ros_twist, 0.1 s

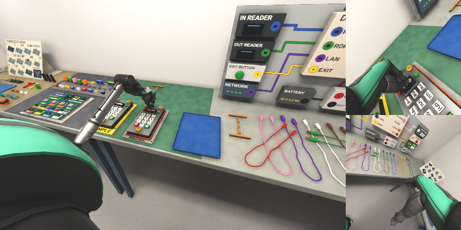R 289 -398 363, -1 1 -100, 94 -34 -1, 96, tips 15 -12 123, 21 106 124, 4 106 125, -13 107 122, -28 104 102. L 530 476 62, 1 0 -100, -100 0 -1, 0, tips 12 -47 123, 22 -45 124, 6 -43 69, -10 -40 61, -21 -40 55. Base. Camera 96 47 506, 64 43 -64, 54 -84 -3

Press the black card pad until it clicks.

right_twist: {linear: {x: 0.000, y: 0.000, z: 0.000}, angular: {x: 0.00, y: 0.00, z: 0.00}}
right_gripper: {position: 0.096}
right_thumb: {thumb_x: 0.000, thumb_y: 0.000, thumb_z: 0.000}
right_index: {index_x: 0.000, index_y: 0.000, index_z: 0.000}
right_middle: {middle_x: 0.000, middle_y: 0.000, middle_z: 0.000}
right_ring: {ring_x: 0.000, ring_y: 0.000, ring_z: 0.000}
right_little: {little_x: 0.000, little_y: 0.000, little_z: 0.000}
left_twist: {linear: {x: 0.000, y: 0.000, z: 0.000}, angular: {x: 0.00, y: 0.00, z: 0.00}}
left_gripper: {position: 0.000}
left_thumb: {thumb_x: -0.005, thumb_y: 0.015, thumb_z: -0.006}
left_index: {index_x: 0.005, index_y: -0.011, index_z: -0.003}
left_middle: {middle_x: 0.000, middle_y: -0.001, middle_z: 0.021}
left_ring: {ring_x: 0.000, ring_y: 0.011, ring_z: 0.025}
left_little: {little_x: 0.004, little_y: 0.011, little_z: 0.013}
cmd_vel: {linear: {x: 0.000, y: 0.000}, angular: {z: 0.00}}
